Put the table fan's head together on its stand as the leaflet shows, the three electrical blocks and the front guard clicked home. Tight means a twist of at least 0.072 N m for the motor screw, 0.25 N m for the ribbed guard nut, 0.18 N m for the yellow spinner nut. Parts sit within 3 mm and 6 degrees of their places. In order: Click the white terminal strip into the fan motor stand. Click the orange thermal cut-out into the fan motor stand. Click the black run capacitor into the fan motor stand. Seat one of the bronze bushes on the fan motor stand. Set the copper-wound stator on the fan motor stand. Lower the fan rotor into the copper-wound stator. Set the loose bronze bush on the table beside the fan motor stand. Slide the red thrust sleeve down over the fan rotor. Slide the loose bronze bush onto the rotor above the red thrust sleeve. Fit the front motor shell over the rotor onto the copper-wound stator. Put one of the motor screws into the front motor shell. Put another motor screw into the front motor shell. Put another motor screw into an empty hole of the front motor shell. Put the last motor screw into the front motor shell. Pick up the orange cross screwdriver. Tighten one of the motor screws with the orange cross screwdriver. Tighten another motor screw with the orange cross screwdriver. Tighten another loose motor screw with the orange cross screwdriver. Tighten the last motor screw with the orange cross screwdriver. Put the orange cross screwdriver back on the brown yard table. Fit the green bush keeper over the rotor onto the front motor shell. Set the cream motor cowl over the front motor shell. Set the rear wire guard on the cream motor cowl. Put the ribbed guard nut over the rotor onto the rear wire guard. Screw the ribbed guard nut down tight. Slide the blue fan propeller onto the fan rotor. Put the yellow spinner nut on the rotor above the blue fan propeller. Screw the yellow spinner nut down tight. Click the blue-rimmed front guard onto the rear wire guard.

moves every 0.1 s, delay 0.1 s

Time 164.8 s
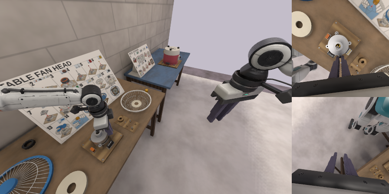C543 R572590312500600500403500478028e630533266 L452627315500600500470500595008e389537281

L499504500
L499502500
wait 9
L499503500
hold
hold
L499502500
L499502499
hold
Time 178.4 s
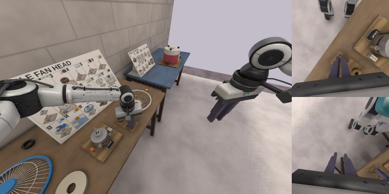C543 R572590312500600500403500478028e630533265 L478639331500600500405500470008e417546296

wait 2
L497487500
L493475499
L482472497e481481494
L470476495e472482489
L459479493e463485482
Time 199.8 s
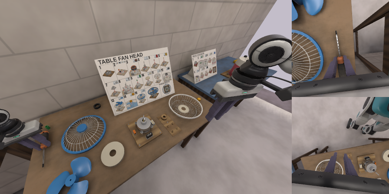C543 R568588313495600499402495478028e630533266 L365639301500600500416500446026e364541232

R455480505497504516500 L537470505499521500500
R452479505497504517500 L545475506499523500500
R452479505498504517500 L548478507500524499500
R451478506498504517500e492496511 L549479507500524499500
R452478506498504518500 L549480506500523499500e504492520
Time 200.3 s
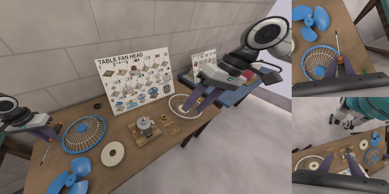C543 R543577315466594495407466486056e625532274 L386624304500600501401500484026e364540233

R452477506498504518500 L549480507502523500500e505490519
R453478506499504517500 L549480507505523499500
R454478506499503517500 L549480508508523498500
R456478506499503516500 L550479509511524496500
R465483505500503513500 L551479510511524495500
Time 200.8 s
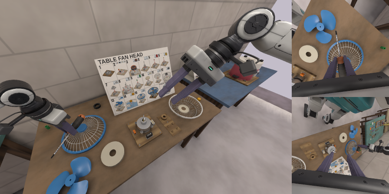C543 R517564318438579495422438494056e619531281 L413613308502600510404499528026e366536242

R475487503500503510500 L551479509511523494500
R487494502 L551479508510523493500e504493511
R496498501500500502500 L552479508510524492500e505493513
L552478508509524491500e506492514
L553479507508523490500
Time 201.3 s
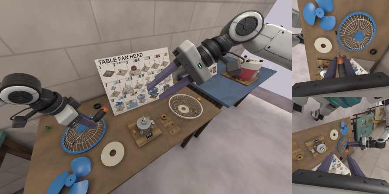C543 R508560319429571496429429496056e617533284 L441602313522595524426500568026e368533249

L553478506508523490500
L553477505507523489500
L552478505506523488500
L552478505505524488500
L551478504504523488500e517500527
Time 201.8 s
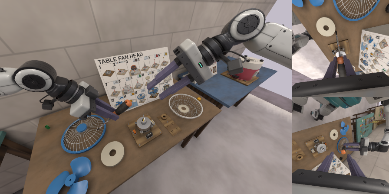C543 R508560319429571496429429496056e617533284 L470589317550585520462500593026e374530260

L548479503503521488500e519501527
L538483502502517490500
L527488501501513493500
L514493500501507496500
hold
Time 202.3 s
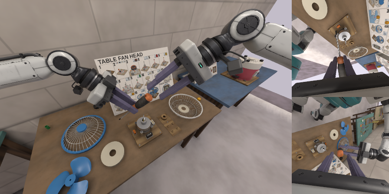C543 R508560319429571496429429496056e617533283 L491580318567574503495500600026e383532273

hold
hold
hold
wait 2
R492508499
R484517498500500499500
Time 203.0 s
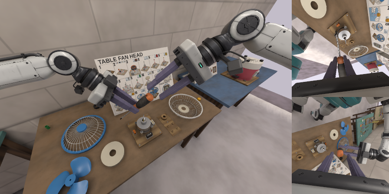C543 R508560319429571496430429496056e616533284 L491580318568574503495500600026e383532274

R480522498e490502510
R480521499e489501510
R483518499
R486514499501500499500
R492508500
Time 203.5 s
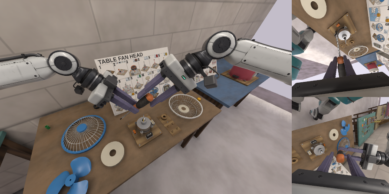C543 R498570318430571496429430496056e612535288 L491580318568574503495500600026e383532274

hold
hold
R501500500500501500460
R500500500500501500460
R500499500500500500460
